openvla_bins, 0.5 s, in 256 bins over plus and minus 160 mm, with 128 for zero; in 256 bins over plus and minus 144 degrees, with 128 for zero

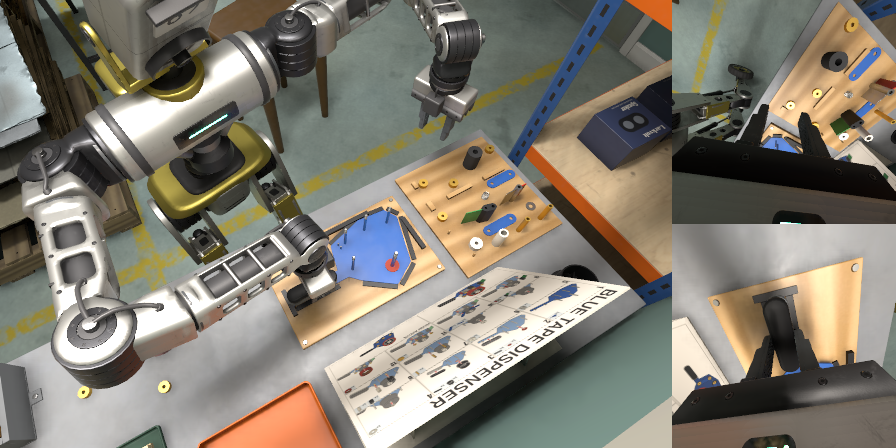R -47 121 792, 1 47 88, -49 -77 41, 29. L 206 -202 833, 3 46 89, 77 56 -32, 42. Base. Camera 1659, -3 -46 -89

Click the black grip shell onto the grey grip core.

129 126 126 128 127 128 41 128 128 128 128 128 128 98 128 128 128
